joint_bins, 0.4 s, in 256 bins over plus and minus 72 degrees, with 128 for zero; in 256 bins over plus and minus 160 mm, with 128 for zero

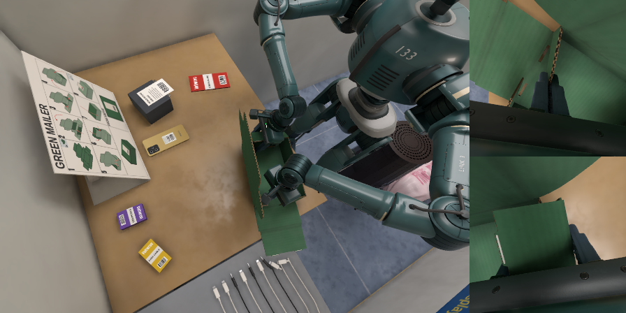R joints 92 4 -109 93 -110 76 -76, 461 33 59, 35 -8 -93, -17 -99 2, 57. L joints 95 46 -112 100 -96 70 -116, 482 232 51, 10 4 -99, 15 -99 -2, 3. Torso joints 429. Base. Camera 708 346 766, -20 -36 -91, -94 33 7

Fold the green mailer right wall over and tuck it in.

128 126 120 136 109 131 146 117 128 128 128 128 128 128 128 4 128 128 128 128
